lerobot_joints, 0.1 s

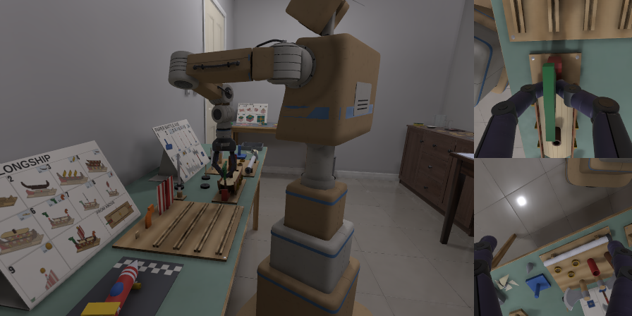R joints 145 52 -131 127 -75 27 67, 307 -352 314, 0 0 -100, 0 100 0, 126, tips 0 -74 146, 0 74 147. L joints 90 27 -111 116 -71 -8 27, 301 200 110, -4 -1 -100, 87 49 -4, 1, tips 0 8 145, 0 -9 146. Torso joints 532. Base. Camera -333 921 423, 60 -76 -25, -78 -63 2
{"right_j1.pos": 145.0, "right_j2.pos": 51.8, "right_j3.pos": -131.5, "right_j4.pos": 127.1, "right_j5.pos": -74.8, "right_j6.pos": 26.7, "right_j7.pos": 67.2, "right_grip.pos": 100, "right_thumb_x.pos": 0.0, "right_thumb_y.pos": -74.4, "right_thumb_z.pos": 146.1, "right_index_x.pos": 0.0, "right_index_y.pos": 73.7, "right_index_z.pos": 146.7, "left_j1.pos": 90.1, "left_j2.pos": 27.3, "left_j3.pos": -110.9, "left_j4.pos": 116.3, "left_j5.pos": -70.7, "left_j6.pos": -7.7, "left_j7.pos": 26.9, "left_grip.pos": 0, "left_thumb_x.pos": 0.0, "left_thumb_y.pos": 8.5, "left_thumb_z.pos": 145.3, "left_index_x.pos": 0.0, "left_index_y.pos": -8.7, "left_index_z.pos": 146.4, "t1.pos": 532.5, "forward.pos": 0.0, "left.pos": 0.0, "turn_left.pos": 0.0}

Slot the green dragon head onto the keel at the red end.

{"right_j1.pos": 145.0, "right_j2.pos": 51.8, "right_j3.pos": -131.5, "right_j4.pos": 127.1, "right_j5.pos": -74.8, "right_j6.pos": 26.7, "right_j7.pos": 67.2, "right_grip.pos": 100, "right_thumb_x.pos": 0.0, "right_thumb_y.pos": -74.4, "right_thumb_z.pos": 146.1, "right_index_x.pos": 0.0, "right_index_y.pos": 73.6, "right_index_z.pos": 146.8, "left_j1.pos": 89.5, "left_j2.pos": 27.3, "left_j3.pos": -111.2, "left_j4.pos": 115.8, "left_j5.pos": -70.3, "left_j6.pos": -8.2, "left_j7.pos": 26.3, "left_grip.pos": 0, "left_thumb_x.pos": 0.0, "left_thumb_y.pos": -15.8, "left_thumb_z.pos": 130.6, "left_index_x.pos": 0.0, "left_index_y.pos": 28.2, "left_index_z.pos": 120.5, "t1.pos": 532.5, "forward.pos": 0.0, "left.pos": 0.0, "turn_left.pos": 0.0}
